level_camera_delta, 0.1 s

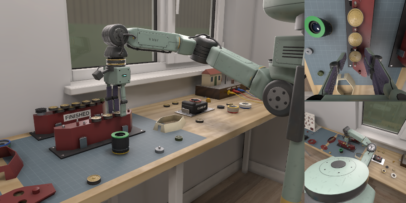R -118 234 834, 0 100 0, -68 0 74, 46. Base. Camera 1113, 0 24 97, 100 0 0

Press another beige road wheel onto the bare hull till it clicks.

R500500500 B500500500
